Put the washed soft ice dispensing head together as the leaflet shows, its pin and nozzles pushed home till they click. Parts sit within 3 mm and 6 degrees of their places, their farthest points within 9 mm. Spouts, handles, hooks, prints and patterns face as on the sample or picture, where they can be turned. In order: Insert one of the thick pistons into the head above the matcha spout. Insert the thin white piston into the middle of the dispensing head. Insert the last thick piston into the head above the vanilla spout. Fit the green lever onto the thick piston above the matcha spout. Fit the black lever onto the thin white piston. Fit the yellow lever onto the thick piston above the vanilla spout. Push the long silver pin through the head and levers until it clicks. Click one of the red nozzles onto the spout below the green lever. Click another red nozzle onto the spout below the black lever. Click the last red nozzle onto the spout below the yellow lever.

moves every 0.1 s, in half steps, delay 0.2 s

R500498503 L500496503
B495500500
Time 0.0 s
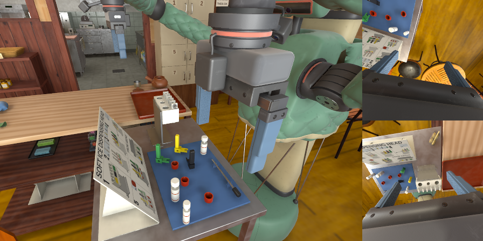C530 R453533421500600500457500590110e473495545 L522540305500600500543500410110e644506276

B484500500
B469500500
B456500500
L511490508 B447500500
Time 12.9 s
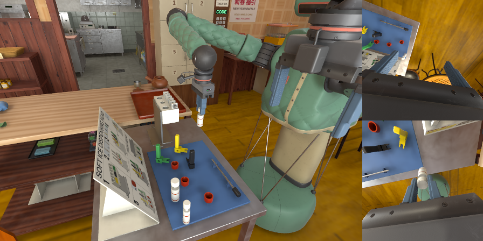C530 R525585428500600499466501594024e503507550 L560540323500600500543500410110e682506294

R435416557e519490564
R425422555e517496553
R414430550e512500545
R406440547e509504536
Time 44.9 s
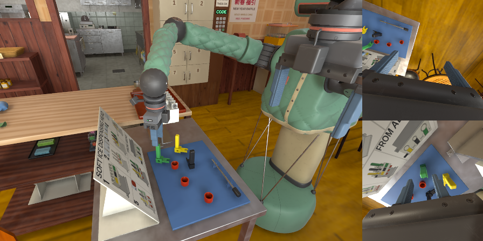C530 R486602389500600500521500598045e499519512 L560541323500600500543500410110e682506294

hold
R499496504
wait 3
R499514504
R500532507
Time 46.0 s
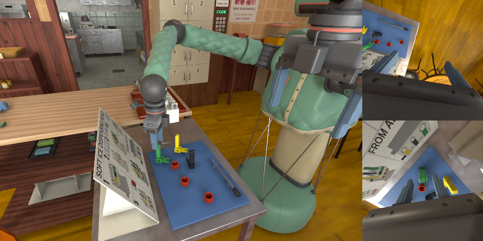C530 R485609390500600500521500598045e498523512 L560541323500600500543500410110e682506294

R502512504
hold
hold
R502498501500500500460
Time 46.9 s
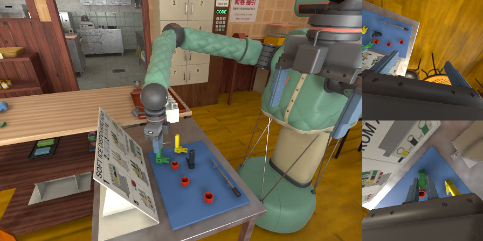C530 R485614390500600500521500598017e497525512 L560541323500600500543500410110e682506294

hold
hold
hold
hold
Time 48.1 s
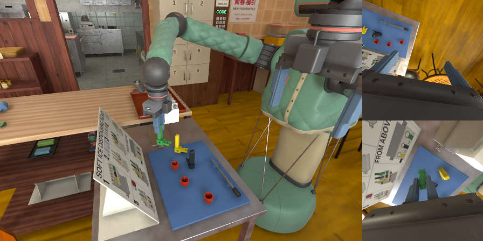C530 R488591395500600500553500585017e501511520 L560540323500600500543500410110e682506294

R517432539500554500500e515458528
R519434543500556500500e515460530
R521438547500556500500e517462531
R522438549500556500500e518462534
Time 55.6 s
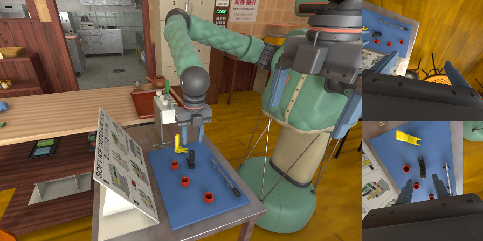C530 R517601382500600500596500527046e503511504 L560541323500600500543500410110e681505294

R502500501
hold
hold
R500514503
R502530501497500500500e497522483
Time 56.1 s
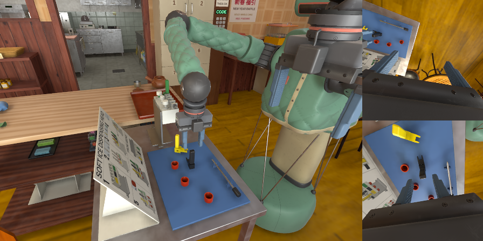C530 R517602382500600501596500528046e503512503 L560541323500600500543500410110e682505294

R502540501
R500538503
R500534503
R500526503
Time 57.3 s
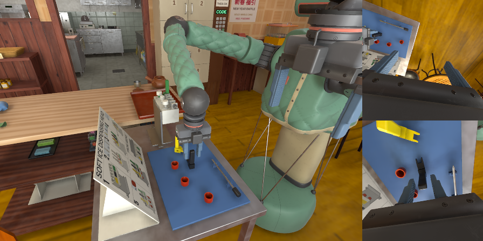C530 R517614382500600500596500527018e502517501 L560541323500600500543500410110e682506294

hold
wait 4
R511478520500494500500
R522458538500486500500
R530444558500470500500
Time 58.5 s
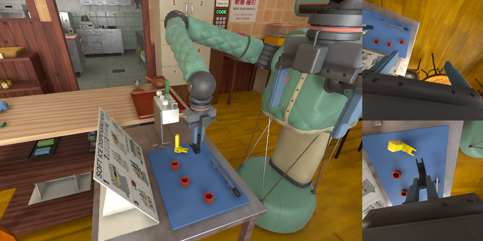C530 R524602396499600499583501556017e501511516 L560540323500600500543500410110e682506294

R517452580500444500500
R511450581500444500500
R506450582500444500500
R497450581503444500500
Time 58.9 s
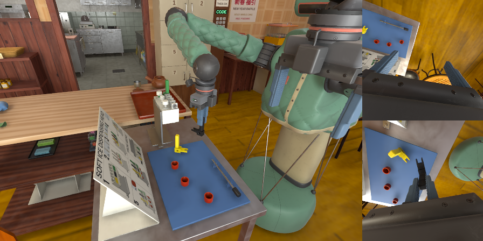C530 R528592413500600499554501584017e501508534 L560541323500600500543500410110e682506294

R489452578503444500500e507504578
R481452577500444500500e510506580
R474452575500444500500e510512580
R465454571500444500500e510516573
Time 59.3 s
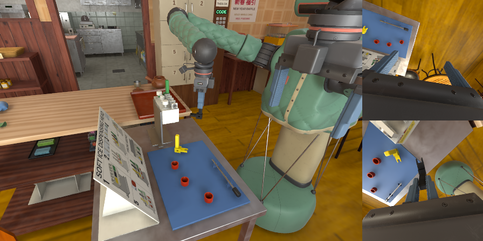C530 R526583429500600499515501599017e503508553 L560541323500600500543500410110e682506294

R458460563500446500500e510520563
R452464552500454500500e508520552
R450472540502464501500e505518535
R456482525502478501500e502510518
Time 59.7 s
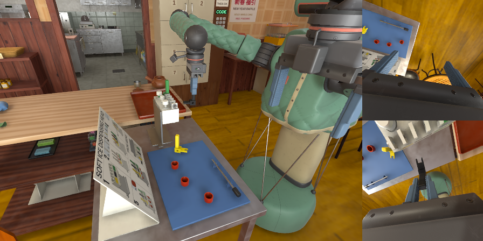C530 R517574442500600499477501597017e506511568 L560541323500600500543500410110e682506294

R465492515500490500500
R481496506
hold
hold
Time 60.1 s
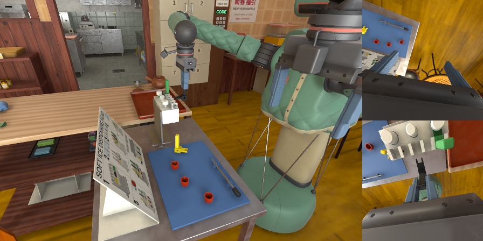C530 R509572446500600500467501594017e507513572 L560541323500600500543500410110e682506294

hold
hold
hold
R502498501
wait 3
R491498499
R479498495
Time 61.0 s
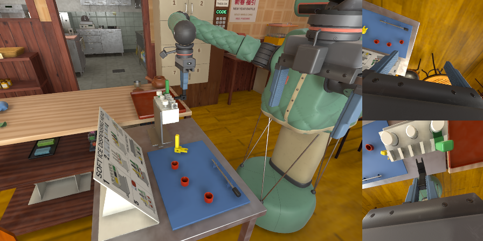C530 R510572445500600500467501594017e507513572 L560541323500600500543500410110e682506294

R468498490
R460496487
R457496485
R459498486
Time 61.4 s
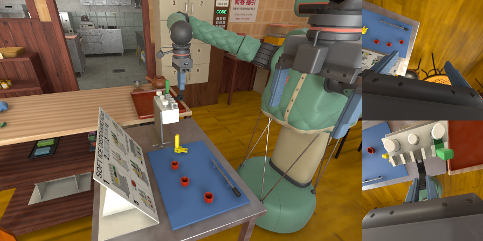C530 R504572444501600500467500594017e506514570 L560541323500600500543500410110e682506294

R465498490e492506480
R473498493e494502484
R487498498
hold
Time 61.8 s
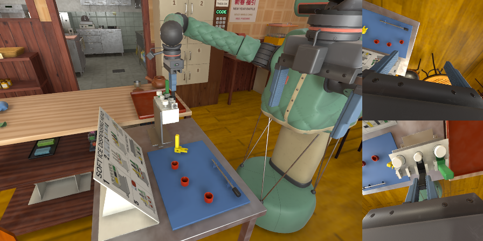C530 R496572441501600500467500594017e505514567 L560541323500600500543500410110e682506294

R502500501
hold
hold
hold
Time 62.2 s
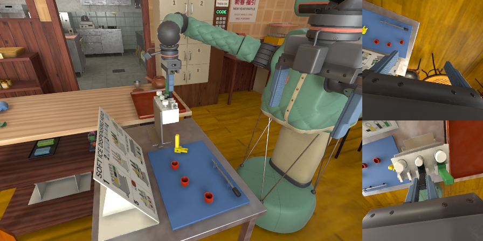C530 R495573440500600500467500594017e504514567 L560541323500600500543500410110e682506294

R502498501500500500519
hold
hold
R500498503
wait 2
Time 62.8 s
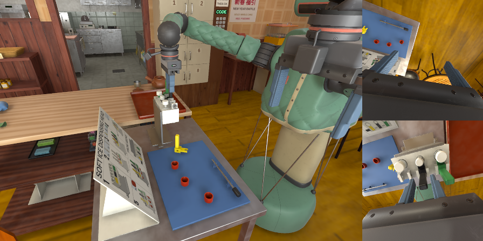C530 R495573440500600500467500594036e504514566 L560541323500600500543500410110e682506294

R503484502498504499500
R506460502498512499500
R513444499500526497510
R521442498501544496500e508468486
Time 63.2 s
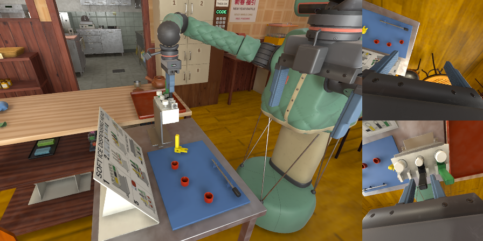C530 R495571440501600499469501595036e505513567 L560541323500600500543500410110e682506294

R525454496501556496500e509466484
R529466493501562496500
R531476490500564493500
R531484487497562493500
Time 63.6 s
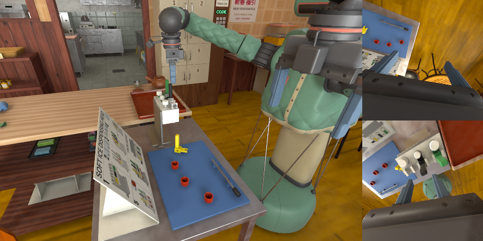C530 R500560438503600499508501600046e507506565 L560541323500600500543500410110e682506294

R532492486497564493500e503482485
R533500484497564493500e504480483
R531504480496564495500e503484482
R528510478496564495500e500490483
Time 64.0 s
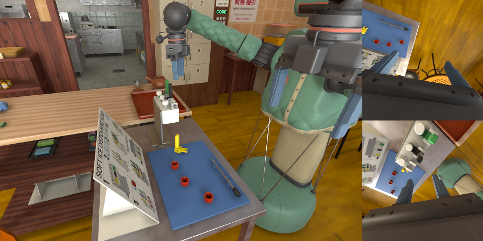C530 R506558436507600496547500588046e509501564 L560541323500600500543500410110e682506294

R523514477495562497500e498492482
R519518477495562497500e499490480
R516520477495564497500e499488480
R516524474494564498500e499488477
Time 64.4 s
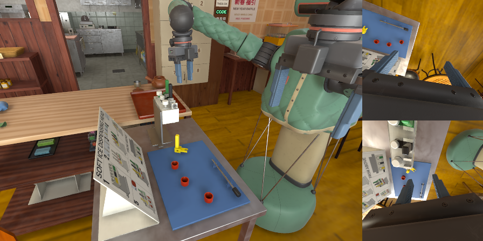C530 R511561430506599490582501558046e510497562 L560541323500600500543500410110e682506294

R513524475494562498500e500488476
R507526476493562500500e501486474
R504526476493562500500e502484470
R503528475493562500500e501482464
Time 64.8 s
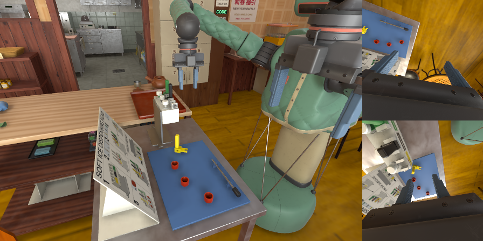C530 R514568424501599483600500509046e511493558 L560541323500600500543500410110e682506294

R499528477494564501500
R496528478493564503500
R496530478493564503500
R496532478493564503500e506476443
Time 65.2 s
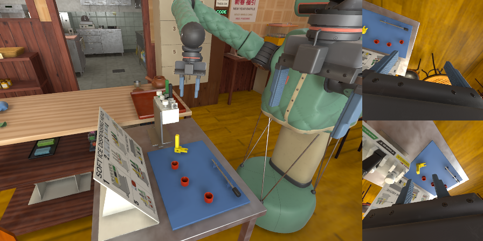C530 R514573419493598481595500469046e512488551 L560541323500600500543500410110e682506294

R492530480495564504500e509472435
R491528481497564505500e508474432
R490530483497562505500e506480429
R488532482497564505500e508482425
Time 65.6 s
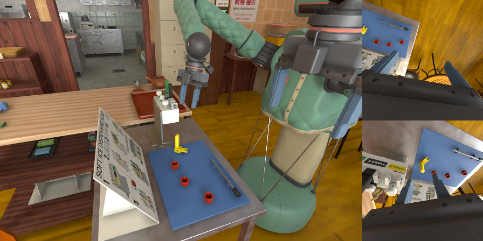C530 R512580414482597483571500429046e515482540 L560541323500600500543500410110e682506294

R487530484495564507500e509486421
R486530485497562508500e509490421
R486530488498564506500e508494415
R486532488498560506500e507502417
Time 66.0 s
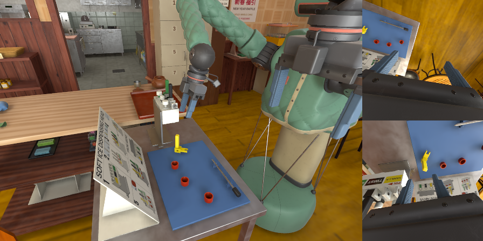C530 R509588410472596491531500405046e517477525 L560541323500600500543500410110e681506294

R485534487498554506500e496520426
R485540490499546504500e477548442
R486536492500532503500e470556459
R488536496502518501500
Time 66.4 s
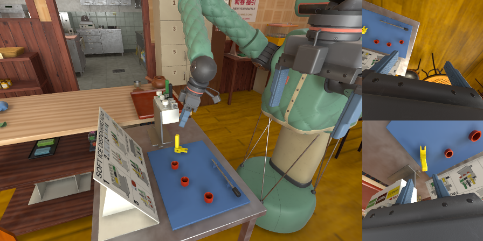C530 R506595406467594503490500401046e517479513 L560541323500600500543500410110e681506294

R494522498
R500508500
hold
hold
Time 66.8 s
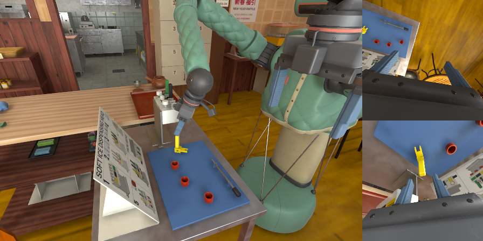C530 R504602405467594508478501402046e515484509 L560541323500600500543500410110e681506294

hold
hold
hold
R500496503
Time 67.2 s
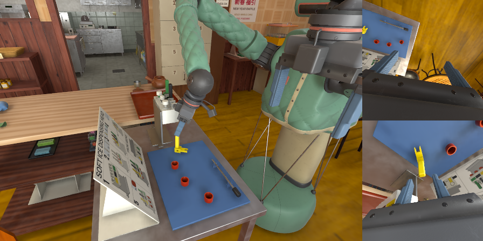C530 R504602405467594508478501402046e515484509 L560541323500600500543500410110e681506294

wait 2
R500498503
hold
R500500503
R498514503497500500500
R497530505
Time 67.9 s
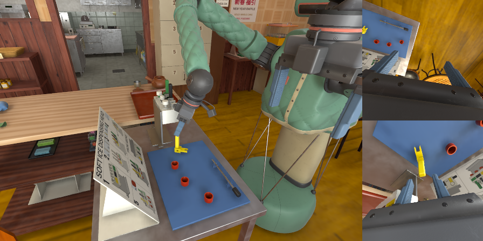C530 R504603405467594508478500402046e515484509 L560541323500600500543500410110e681506294

R495538504
R496538502e475548487
R496532502e471554497
R497526505e472554498
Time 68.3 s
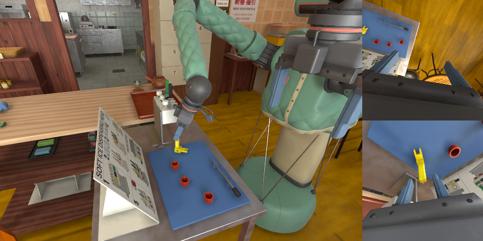C530 R503610405467594507478500402046e512489508 L560541323500600500543500410110e681506294

R498512503
hold
hold
R502498501500500500460
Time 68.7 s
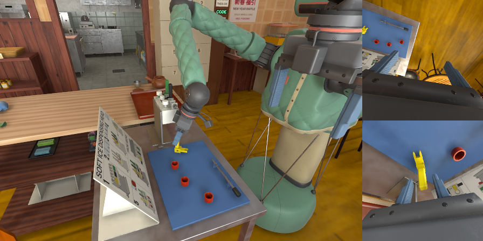C530 R502614406467594507478500402046e509495509 L560541323500600500543500410110e682506294

R500498503500500500460
R500498503500500500460
R500496503500500500475
hold
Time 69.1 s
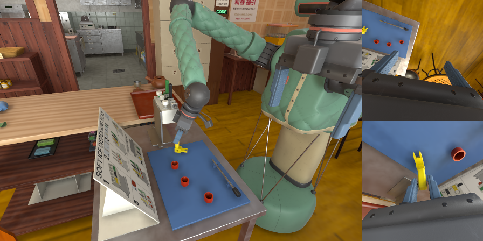C530 R502614406467594507478500402017e508495509 L560541323500600500543500410110e681506294

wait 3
R513482509500492500500
R525466517500480500500
R532458520498462499500
R532464520498446499500
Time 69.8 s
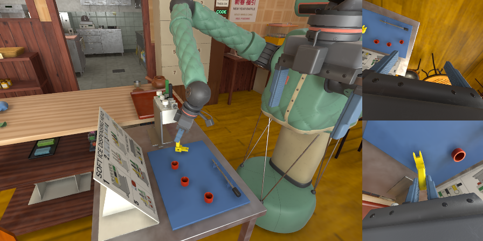C530 R504611407466594505485500401017e509493512 L560541323500600500543500410110e681506294

R531470519500438500500e497498549
R530474516500438500500e497500547
R530474513500438500500e496504548
R529474515500438500500e495508553
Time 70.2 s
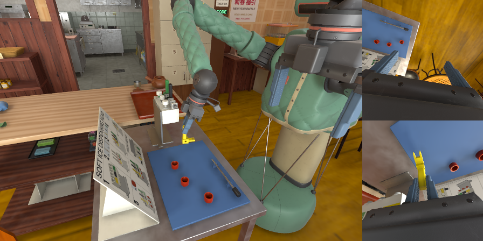C530 R511604411467594491527500404017e509490524 L560541323500600500543500410110e681506294

R529474518500438500500e494512554
R529474518500438500500e493514556
R528474519498438499500e495516555
R530474521498436499500
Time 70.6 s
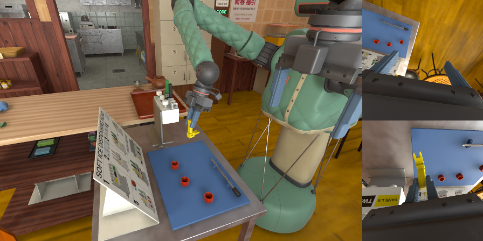C530 R517599414475594477567500425017e509491537 L560540323500600500543500410110e682506294

R530470521500436500500
R530470521500436500500
R529470521500436500500e493528549
R526474523500436500500e493530541
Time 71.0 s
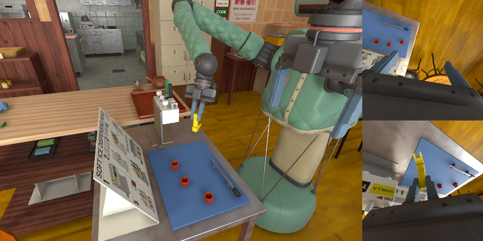C530 R523594417488594468593500464017e509494550 L560541323500600500543500410110e682506294

R526472523500436500500
R524472524500436500500
R524470524500436500500
R522468525500438500500
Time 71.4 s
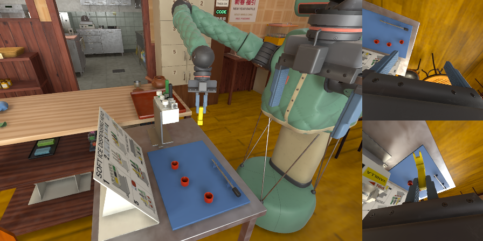C530 R528588422503594466600500510017e508500560 L560541323500600500543500410110e682506294

R519468525501436498500e490536515
R514468525501436498500e490532510
R510470524500436500500e489532505
R507468525500436500500e488530499
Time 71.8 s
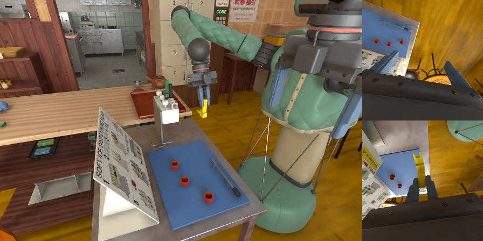C530 R532582427518594472585499553017e507507566 L560541323500600500543500410110e682506294

R502468526500436500500e488528496
R496470524500438500500e488524489
R491472520500438500500e488520482
R485474519500436500500e487518474
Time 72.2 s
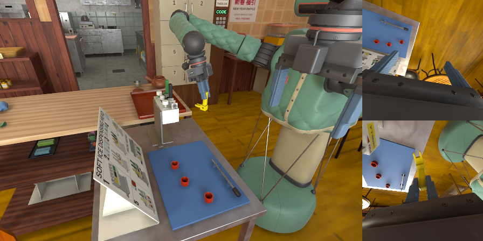C530 R532576432529594483552500585017e505512566 L560541323500600500543500410110e682506294

R480478515500436500500e486518468
R475482512500438500500e485518465
R469486510500438500500e486518461
R464488506500440500500e485516458
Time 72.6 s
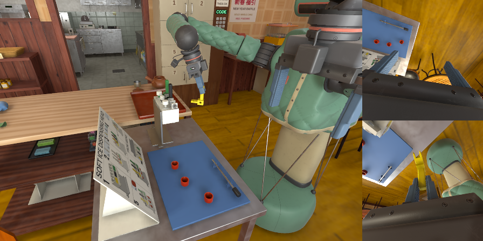C530 R528572435534594498508500600017e503515562 L560541323500600500543500410110e682506294

R460494501500448500500e486516461
R457500499500462500500e488516462
R462504495499478502500e491514471
R467504494499490502500e493510478
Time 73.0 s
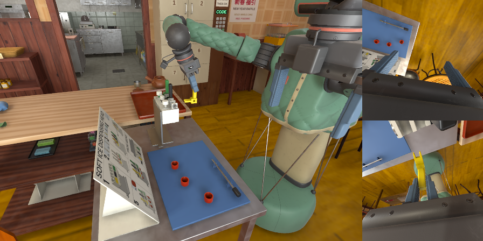C530 R519571435533594511471500596017e501517555 L560541323500600500543500410110e682506294

R482502497
hold
hold
R500496503
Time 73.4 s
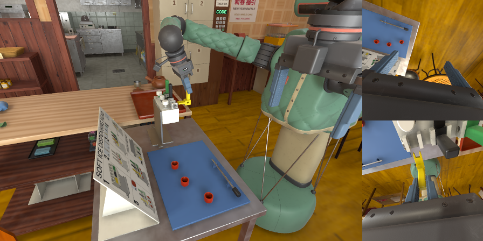C530 R515572433532594512466500594017e500518554 L560541323500600500543500410110e682506294

R499496502
R490498500
R479498495
R467498491
